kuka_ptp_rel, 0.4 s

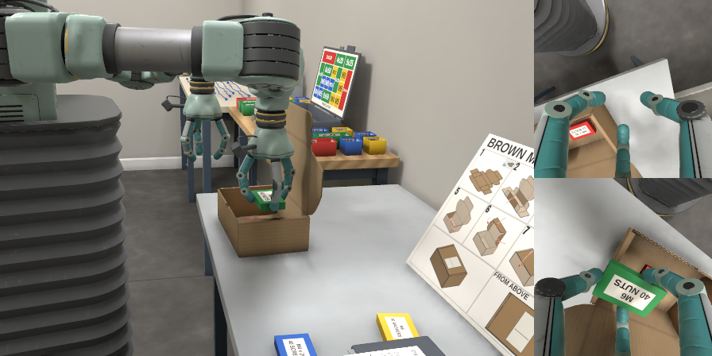R joints 91 26 -105 98 115 -90 15, 495 -103 117, 0 0 -100, 11 99 0, 58, tips 0 -38 146, 31 18 146, -32 18 146. L joints 67 41 -68 117 125 -130 28, 434 190 144, 0 0 -100, 0 100 0, 52, tips 0 34 146, 29 -17 147, -30 -17 146. Torso joints 363. Base. Camera 103 -1077 478, 35 89 -29, 93 -36 2

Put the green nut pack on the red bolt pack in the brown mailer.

R: PTP_REL {A1 -0.54, A2 -5.49, A3 0.27, A4 -4.93, A5 0.75, A6 -0.05, A7 0.55}
R: GRIP(42.7)
L: PTP_REL {A1 0.06, A2 -0.03, A3 -0.06, A4 0.07, A5 0.03, A6 -0.01, A7 0.12}
L: GRIP(51.9)
